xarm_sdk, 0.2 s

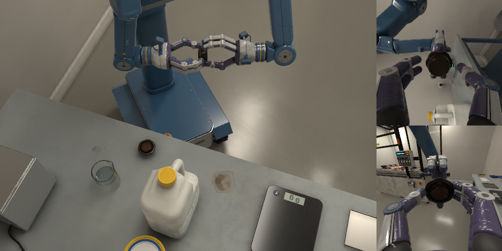R 436 9 1095, 42 91 1, 91 -42 1, 50, tips 0 -34 145, 12 33 147, -12 33 147. L 448 35 1095, -42 -91 -2, 3 1 -100, 70, tips 0 44 146, 12 -43 147, -12 -43 147. Camera 1166 -308 2036, -47 17 -87, 41 91 -5
right.set_servo_cartesian([436.5, 9.1, 1095.0, 56.1, -89.0, -171.1])
right.set_gripper_position(336)
right.move_thumb(0.0, -34.2, 145.3)
right.move_index(11.5, 32.9, 146.9)
right.move_middle(-11.5, 32.7, 146.9)
left.set_servo_cartesian([447.7, 34.9, 1094.8, -91.1, 1.4, 155.2])
left.set_gripper_position(470)
left.move_thumb(0.0, 44.1, 145.6)
left.move_index(11.5, -42.7, 146.9)
left.move_middle(-11.5, -42.8, 146.8)

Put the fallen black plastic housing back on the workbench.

right.set_servo_cartesian([436.5, 9.2, 1095.2, 54.0, -89.0, -169.0])
right.set_gripper_position(238)
right.move_thumb(0.0, -22.5, 142.6)
right.move_index(11.5, 24.0, 145.6)
right.move_middle(-11.5, 24.0, 145.6)
left.set_servo_cartesian([454.1, 47.0, 1094.9, -91.1, 1.4, 155.3])
left.set_gripper_position(475)
left.move_thumb(0.0, 44.3, 145.6)
left.move_index(11.5, -43.6, 146.9)
left.move_middle(-11.5, -42.7, 146.9)
